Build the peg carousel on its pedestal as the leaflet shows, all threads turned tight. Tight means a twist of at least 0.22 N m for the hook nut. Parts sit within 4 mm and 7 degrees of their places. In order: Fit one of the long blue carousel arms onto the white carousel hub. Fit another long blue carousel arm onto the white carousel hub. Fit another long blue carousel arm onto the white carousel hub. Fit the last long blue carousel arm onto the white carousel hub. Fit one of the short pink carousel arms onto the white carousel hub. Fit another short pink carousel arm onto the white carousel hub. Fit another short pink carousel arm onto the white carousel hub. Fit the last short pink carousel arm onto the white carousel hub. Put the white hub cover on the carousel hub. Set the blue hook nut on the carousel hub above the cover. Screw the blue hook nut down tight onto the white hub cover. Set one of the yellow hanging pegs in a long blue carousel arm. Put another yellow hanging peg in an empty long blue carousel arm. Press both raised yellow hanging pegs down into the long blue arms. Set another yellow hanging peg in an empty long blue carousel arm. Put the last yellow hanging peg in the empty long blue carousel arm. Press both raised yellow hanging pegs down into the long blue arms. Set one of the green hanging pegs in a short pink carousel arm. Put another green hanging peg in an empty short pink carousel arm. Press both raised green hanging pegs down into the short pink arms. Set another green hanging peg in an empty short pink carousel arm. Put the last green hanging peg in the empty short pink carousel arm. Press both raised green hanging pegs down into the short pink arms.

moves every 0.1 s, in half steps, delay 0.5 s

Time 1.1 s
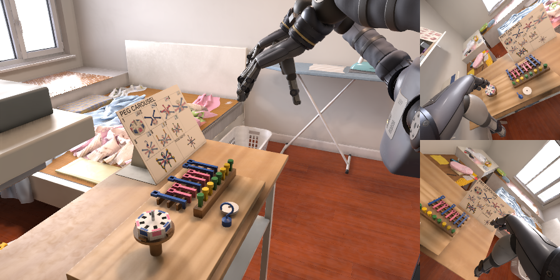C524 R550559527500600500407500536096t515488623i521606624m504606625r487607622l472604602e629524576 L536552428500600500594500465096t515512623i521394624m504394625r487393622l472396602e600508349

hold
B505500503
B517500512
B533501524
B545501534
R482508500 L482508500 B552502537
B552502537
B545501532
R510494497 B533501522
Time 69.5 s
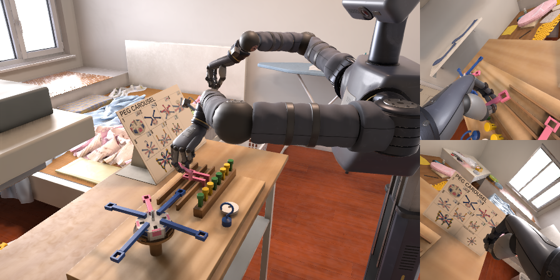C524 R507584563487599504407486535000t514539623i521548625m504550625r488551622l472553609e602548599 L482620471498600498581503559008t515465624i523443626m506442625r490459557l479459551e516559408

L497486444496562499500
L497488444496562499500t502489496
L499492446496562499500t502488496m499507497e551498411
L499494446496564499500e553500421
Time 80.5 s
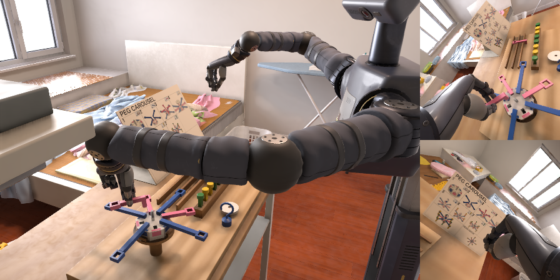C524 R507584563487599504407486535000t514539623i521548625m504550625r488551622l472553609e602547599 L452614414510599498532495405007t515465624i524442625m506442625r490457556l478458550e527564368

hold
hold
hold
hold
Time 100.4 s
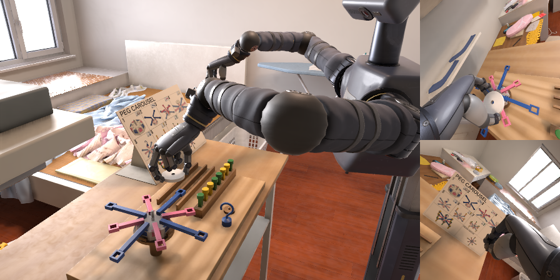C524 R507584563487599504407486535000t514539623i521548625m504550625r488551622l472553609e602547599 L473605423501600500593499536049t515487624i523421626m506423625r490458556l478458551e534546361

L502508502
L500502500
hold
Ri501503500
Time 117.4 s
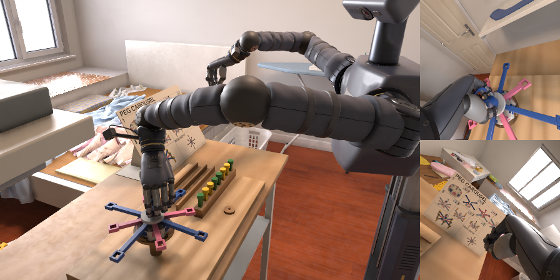C524 R507584563487599504407486535000t514539623i521548625m504550625r488551622l472553609e602547599 L466620418497600497496502600022t515472624i521435626m504435625r488441622l473439609e520543393

L500502498500604500500
L502502498500604500500
L502502498502596500500
L500504498502586500500e540512451
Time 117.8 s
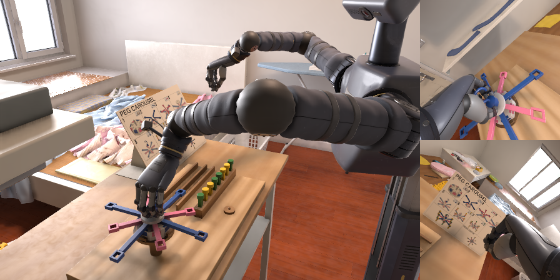C524 R507584563487599504407486535000t514539623i521548625m504550625r488551622l472553609e602547599 L467620418496600500570503572022t515472624i521435626m504435625r488441622l473439609e527543373

L500504498502576500500
L500502498500566500500
L500504498500560498500
L500504496502558498500e505526489
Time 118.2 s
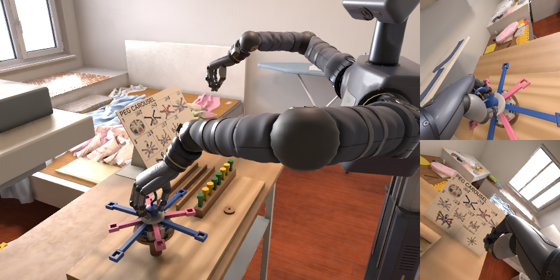C524 R507584563487599504407486535000t514539623i521548625m504550625r488551622l472553609e602547599 L467620418497600502600503503022t515471624i521435626m504435625r488441622l473439609e538548355

L498502496502560500500e501548490
L498502496500560500500e492556499
L498504498500562500500e489552505
L498502498500570500500e476556517
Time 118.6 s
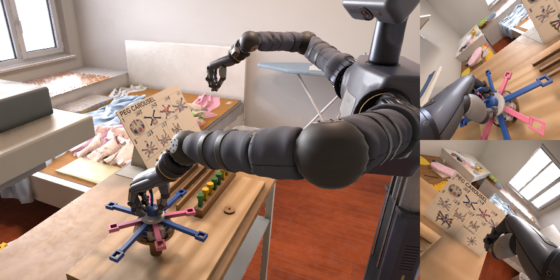C524 R507584563487599504407486535000t514539623i521548625m504550625r488551622l472553609e602547599 L467620418499600503588502452022t515471624i521435626m504435625r488441622l473439609e543549350

L500502498500582498500
L498504498500594498500
L498504498500602500500
Ri501503500 L498502498500598500500
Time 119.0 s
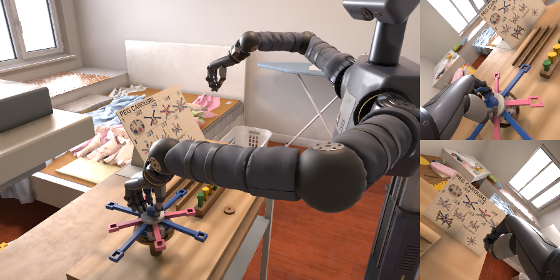C524 R507584563487599504407486535000t514539623i521548625m504550625r488551622l472553609e602547599 L467620418500600503557503418022t515472624i521435626m504435625r488441622l473439609e542560349

L498502498500578498500
L500502498500554498500
L500502498498526500500
hold
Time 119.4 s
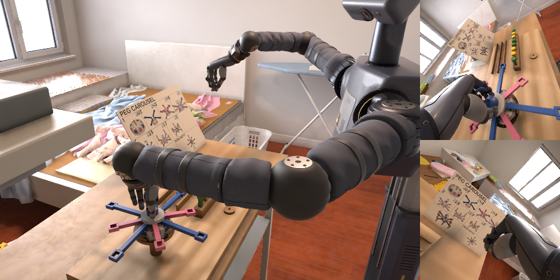C524 R507584563487599504407486535000t514539623i521548625m504550625r488551622l472553609e602547599 L467620417502600502492503400022t515472624i521435626m504435625r488441622l473439609e531567361

hold
Ri500502500
L500500500498496500500t500493498i500506498m500503499
L502498500499480504500t500498500i500501500m500501500
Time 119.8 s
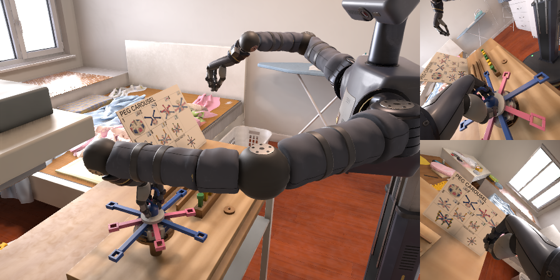C524 R507584563487599504407486535000t514539623i522548625m504550625r488551622l472553609e602547599 L467620417504600502452504412022t515472624i521435626m504435625r488441622l473439609e524569374

L502496500497456508500t500501500i500499500m500499500r500499500l500499500e532492437
L502496498497424506500t500502500i500497500m500497500r500497500l500497500
L500496498500402502500t501503500i500496500m500496500r500496500l500496500e559484412
L500498500502400500500t501504500i500495500m500496500r500493500l500493500
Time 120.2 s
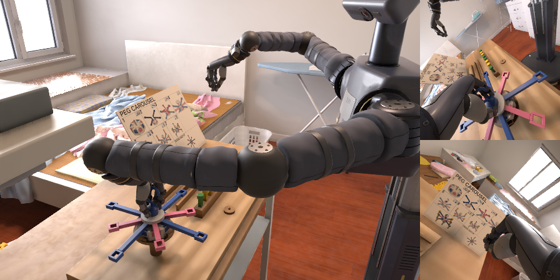C524 R507584563487599504407486535000t514539623i522548625m504550625r488551622l472553609e602547599 L467620417504600501453503412022t515472624i521435625m504435625r488441622l473439609e524568374

L500498502502408500500r500490500l500490500e547476442
L500498504500418502500t500502500
L500498502500424502500i499500500
L500500502502428500500e516476486
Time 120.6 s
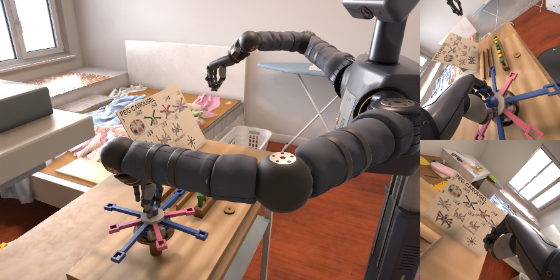C524 R507584563487599504407486535000t514539623i521548625m504550625r488551622l472553609e602547599 L467619417500600499503499400028t515475624i522431626m504431626r488438622l473436609e534566358

L500500502502430500500i500501500
L500500500500430500500e500476502
L498500500500428500500
L498500502500422500500
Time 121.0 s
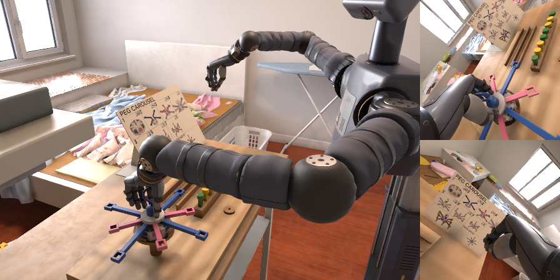C524 R507584563487599504407486535000t514539623i521548625m504550625r488551622l472553609e602547599 L467619418500600499567500426034t515478624i521428626m504429626r487429622l473427609e542561349

L498500502500412500500
L498500500500404500500e458490548
L496500502500396500500
L496498500500390500500e442490582
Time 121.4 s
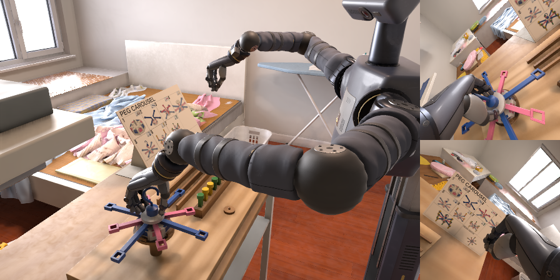C524 R507584563487599504407486535000t514539623i521548625m504550625r488551622l472553609e602547599 L467619418500600500596500471034t515478624i521429626m504429626r487429622l473427609e542557349

L498500500500388498500
L498500500498388498500
L500502500498388498500e457510590
L502502500500388498500e465492591
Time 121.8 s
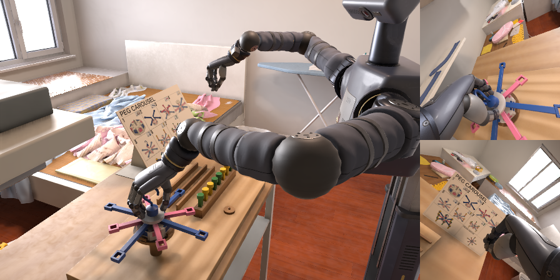C524 R507584563487599505407486535000t514539623i521548625m504550625r488551622l472553609e602547599 L467619418500600500594500534034t515478624i521429626m504429626r487429622l473427609e533555359

L502502500500388498500e474474594
L500498500500394500500e480478585
L498496500500418500500e488494562
L500498500500446500500
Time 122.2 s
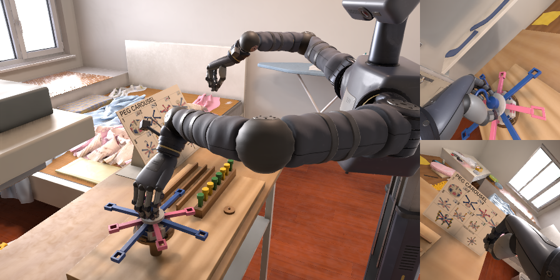C524 R507584563487599504407486535000t514539623i521548625m504550625r488551622l472553609e602547599 L466619418499600500537500593034t515478624i521429626m504429626r487429622l473427609e522556377

L502500498500472500500
hold
hold
hold
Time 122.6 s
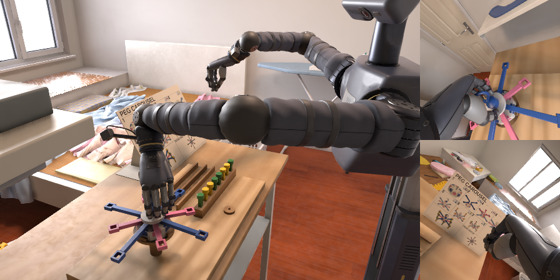C524 R507584563487599504407486535000t514539623i521548625m504550625r488551622l472553609e602547599 L466619418500600500463500593034t515478624i521429626m504429626r487429622l473427609e518552395

L500502500t500495500i500506500m500506500r500506500l500505500
L500504500
L500504500t500495500i500507500m500506500r500506500l500505500
L500504500t500495500m500506500r500506500l500505500
